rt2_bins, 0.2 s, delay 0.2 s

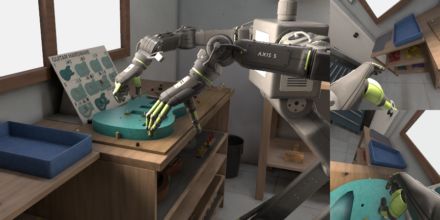R 567 -32 127, 0 0 -100, 87 49 0, 14, tips 17 27 106, 17 68 108, 6 44 74, -10 41 66, -21 39 59. L 419 421 185, 0 0 -100, -99 -11 0, 96, tips 15 12 123, 21 -106 124, 4 -106 125, -13 -107 122, -28 -104 102. Base. Camera 468 1281 496, -3 -96 -29, -100 3 1

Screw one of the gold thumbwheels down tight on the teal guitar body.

0 130 117 127 127 128 184 219 128 128 128 128 128 128 128 128 128 128 128 128 128 128 128 128 128 128 128 128 128 0 128 128 128 128 128 128 128 128 128 128 128 128 128 128 128 128 128 128
